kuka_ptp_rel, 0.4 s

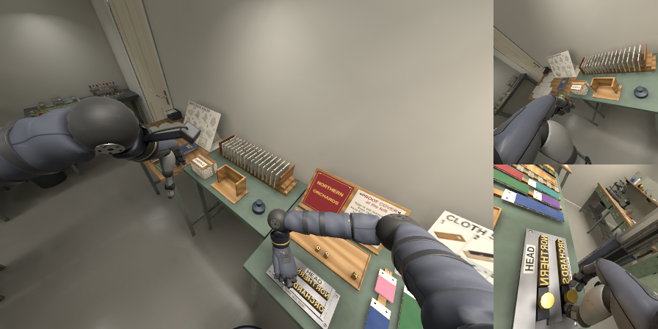R joints 53 35 -92 94 88 -91 -127, 329 -170 917, 0 1 -100, -99 -12 -1, 27, tips 16 26 124, 24 68 125, 6 68 125, -10 40 66, -21 39 59. L joints 98 47 -74 129 72 -97 77, 458 144 1319, 0 0 -100, -100 0 0, 96, tips 15 12 123, 21 -106 124, 4 -106 125, -13 -107 122, -28 -104 102. Torso joints 896. Base. Camera 135 -8 1617, 76 -7 -65, -10 -100 0

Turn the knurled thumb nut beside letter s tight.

R: PTP_REL {A1 4.79, A2 -6.91, A3 -10.99, A4 3.78, A5 -11.68, A6 -7.65, A7 -21.52}
R: GRIP(16.7)
R: SET_thumb({thumb_x -1.2, thumb_y 4.6, thumb_z -0.1})
R: SET_index({index_x 0.0, index_y -4.4, index_z 0.0})
R: SET_middle({middle_x 0.0, middle_y -4.9, middle_z 0.0})
L: PTP_REL {A1 0.04, A2 -0.14, A3 -0.02, A4 0.04, A5 0.00, A6 -0.09, A7 0.14}
